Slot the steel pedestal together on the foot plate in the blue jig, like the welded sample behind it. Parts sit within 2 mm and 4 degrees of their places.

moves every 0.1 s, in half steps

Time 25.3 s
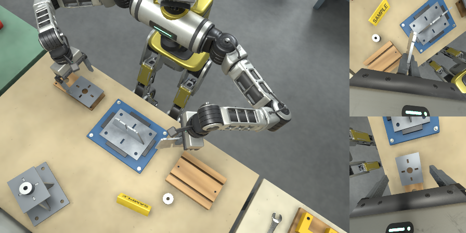C568 R431749382525595483444500417110e396721456 L519727317468595496487500599006e601709334

L437494537500464502500e455488477
L437496537500464502500e447484477
L439498537500464500500e441486476
L439498535500464500500e435486477
L439498535500464502500e430486480
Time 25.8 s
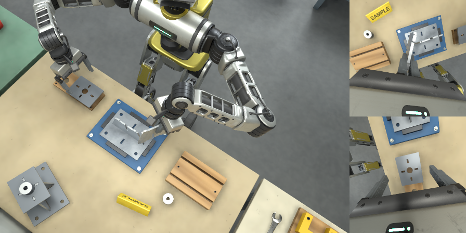C568 R430749382525595483444500417110e396721456 L502727327471595485455500589006e585705328

L439498537500464502500e428480484
L439498537500464502500
L439496537500464502500
L439496537500464502500e419468500
L441500537500464500500e424462505
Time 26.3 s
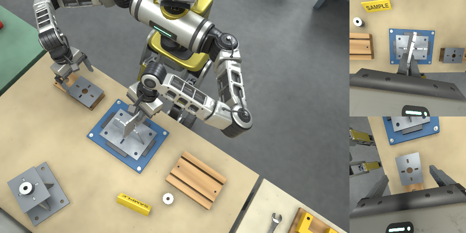C568 R430749382525595483444500417110e396721456 L486727337478595477427499569006e564699325

L447504534500468500500e430470508
L462516525500478502500e448490507
L478528516500486502500e472504503
L491526506
L498514502
